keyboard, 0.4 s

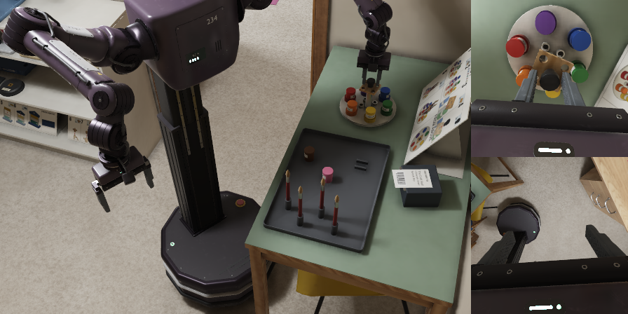R -339 1018 844, 0 100 0, -82 0 -58, 110. L 395 1314 1569, 0 100 1, 96 0 -27, 37. Base. Camera 1447, -6 73 68, 100 8 0

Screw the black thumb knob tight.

L> q46
